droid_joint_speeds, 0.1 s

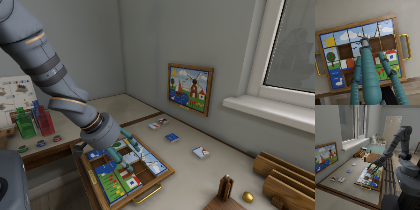R joints 84 -118 20 135 -91 20 85, 438 -18 50, 49 -3 -87, 38 -89 24, 70. Torso joints 629. Base. Camera 218 -410 431, 63 68 -37, 73 -68 -1

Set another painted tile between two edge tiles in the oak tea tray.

[-0.51, 0.53, -0.23, 0.09, 0.56, 0.03, -0.58, 0.45, 0.000, 0.000, 0.000, 0.00]
